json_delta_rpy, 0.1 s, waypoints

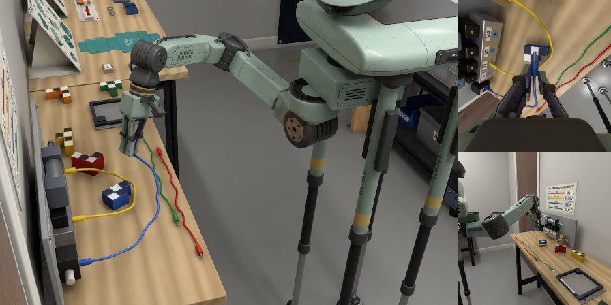R 698 -84 159, 29 17 -94, -83 -44 -33, 13. Base. Camera 860 1127 973, -28 -78 -57, -95 32 2

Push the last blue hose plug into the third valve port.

{"arm": {"position": {"x": 19.2, "y": 13.9, "z": 1.0}, "rotation": {"roll": 3.3, "pitch": -4.3, "yaw": 7.9}, "grip": 0.00}, "base": {"forward": 0.0, "left": 0.4, "turn_left": 0.0}}
